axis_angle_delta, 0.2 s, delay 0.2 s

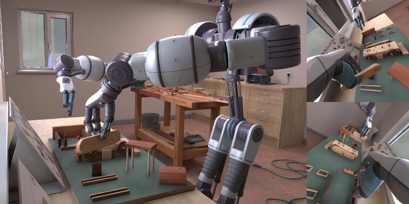R 761 -260 181, -1 2 -100, 17 98 2, 41, tips 22 16 153, 22 100 155, 9 54 93. L 747 207 184, 0 1 -100, -44 90 1, 6, tips 22 -47 152, 34 -73 154, 9 -73 154. Base. Camera 1010 1079 437, -46 -87 -15, -89 46 3

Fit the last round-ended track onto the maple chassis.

right position: 0.0 0.0 -0.2; rotation: -0.28 0.96 0.03 0.1; gripper: 4.1; thumb: 0.0 0.0 0.0; middle: 0.0 0.0 0.0
left position: -1.2 -1.9 3.0; rotation: -0.01 -0.01 1.00 25.4; gripper: 0.0; thumb: 0.2 -2.1 -0.8; index: -0.2 1.2 -0.4; middle: -0.1 1.1 -0.5
base: 0.0 0.0 0.0
